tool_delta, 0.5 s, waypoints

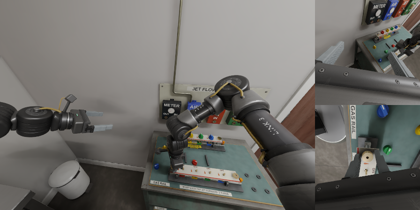R 86 592 296, 1 100 0, -17 0 98, 35. L -245 324 367, 65 49 58, 67 -1 -74, 110. Base. Camera 711, 0 55 84, 100 0 0

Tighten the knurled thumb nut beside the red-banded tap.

R500500500500500375500 L500500500500500500500 B500500500
